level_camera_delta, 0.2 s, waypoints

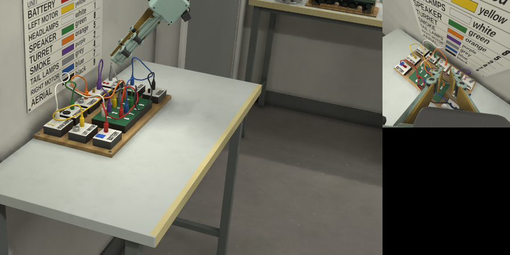R -153 624 1694, -61 79 -10, -17 -1 99, 23. Camera 1577, 3 44 90, 100 -8 0

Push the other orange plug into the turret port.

R536452505499499496540
